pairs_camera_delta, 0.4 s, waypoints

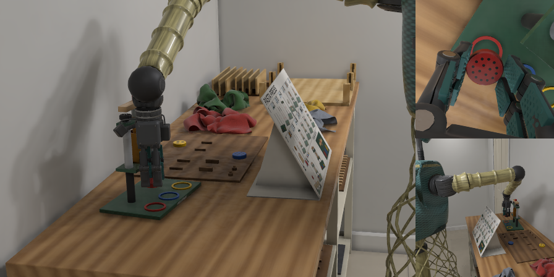R -136 93 1686, 4 96 27, 4 -27 96, 41. Base. Camera 643, -4 -96 -27

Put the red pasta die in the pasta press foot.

position x=+2 y=+40 z=+13 rotation rx=-0.1 ry=-0.1 rz=+0.3 grip=-10 | base forward=+0 left=+0 turn_left=+0.0
